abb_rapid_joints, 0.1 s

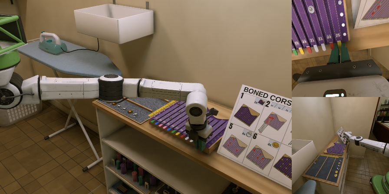R joints 51 83 81 29 -67 -82 121, 609 -657 41, 21 -8 -97, -37 -93 0, 10. Torso joints 327. Base. Camera -269 -798 752, 81 34 -48, 38 -93 -3
MoveAbsJ [51.3,83.0,80.8,29.3,-67.3,-81.7,120.6], vmax, fine, tool0;
g_MoveTo 9.8;
Set_torso [327.4];
Set_base [0.0,0.0,0.0];

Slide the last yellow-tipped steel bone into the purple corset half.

MoveAbsJ [51.3,83.0,80.7,29.2,-67.3,-81.7,120.7], vmax, fine, tool0;
g_MoveTo 24.8;
